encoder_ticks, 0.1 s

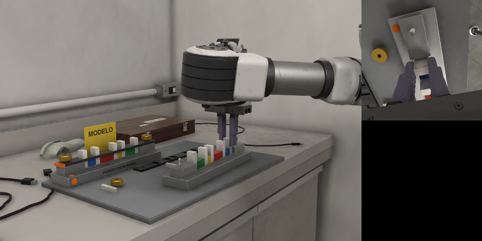R joints -65 93 83 126 -97 -94 19, 629 15 75, 1 0 -100, -98 -18 -1, 19. Torso joints 662. Camera -52 834 317, 71 -68 -18, -69 -72 -2
1305,3109,2987,3480,949,981,2261,19,662

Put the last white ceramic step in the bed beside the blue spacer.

1305,3109,2987,3480,949,981,2261,32,662
